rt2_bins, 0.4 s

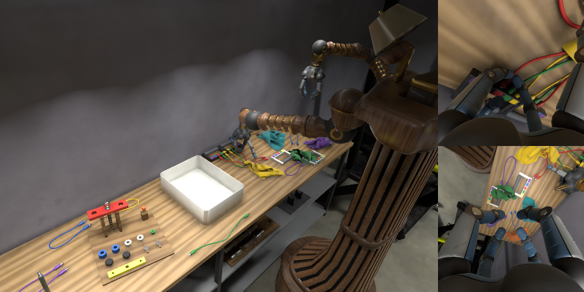R 535 -126 487, 0 0 -100, 98 -20 0, 44, tips 0 -32 178, 31 0 179, 0 31 178, -32 0 179. L 811 146 18, -3 12 -99, -99 -14 1, 162, tips 0 147 155, 10 4 178, 0 -34 132, -11 6 179. Base. Camera -479 1331 1170, 66 -52 -54, -59 -81 5

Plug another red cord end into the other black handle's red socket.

0 128 128 128 128 128 128 198 128 128 128 128 128 128 128 128 128 128 128 128 139 130 128 128 128 128 43 128 128 128 128 128 128 128 128 128 128 128 128 128 128 128
